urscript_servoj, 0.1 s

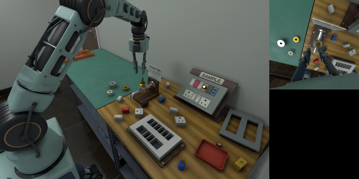R joints -6 40 23 70 -15 73 -5, 591 196 195, 1 0 -100, 54 -84 1, 30. Torso joints 335. Base. Camera 130 -399 560, 48 68 -55, 80 -60 -4
servoj([-0.1089, 0.6982, 0.3944, 1.2186, -0.2666, 1.2691, -0.0787])
rq_move(199)
set_torso([0.335])
set_base([0.000, 0.000, 0.0000])

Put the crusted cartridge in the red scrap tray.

servoj([-0.0946, 0.7082, 0.3512, 1.2595, -0.2475, 1.2107, 0.0350])
